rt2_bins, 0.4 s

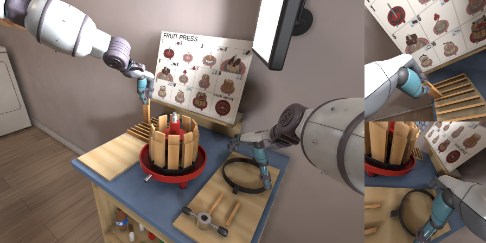R 833 -96 46, 0 0 -100, 51 86 0, 119, tips 22 -38 136, 30 153 137, 6 153 138. L 844 400 143, 7 1 -100, -97 -24 -7, 0, tips 21 -45 153, 25 -68 155, 9 -54 88. Base. Camera 273 -244 489, 70 54 -47, 63 -78 5

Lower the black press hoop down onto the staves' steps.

0 128 128 128 128 128 128 0 128 128 128 128 128 128 128 128 128 100 95 161 126 127 78 254 128 126 128 128 129 128 128 128 125 128 128 128
